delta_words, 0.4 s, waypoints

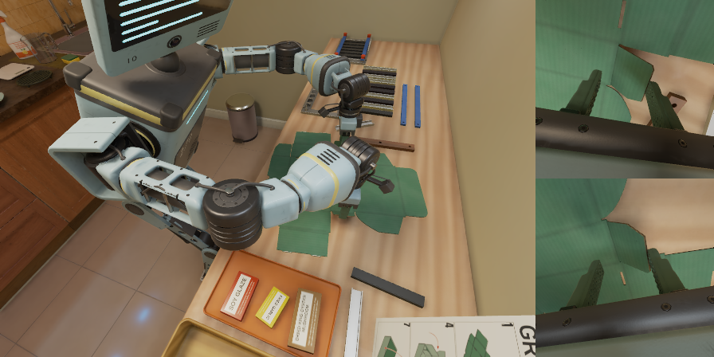R 178 609 423, 2 100 6, -19 6 -98, 57. L 229 609 690, -1 100 -6, 18 6 98, 57. Base. Camera 677, -5 75 66, 100 7 0

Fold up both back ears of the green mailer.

R right 3 up 22 away 16 tipaway 4 tipright 1 close 1 L left 4 up 22 near 16 tipnear 4 tipleft 1 close 1 B499500500
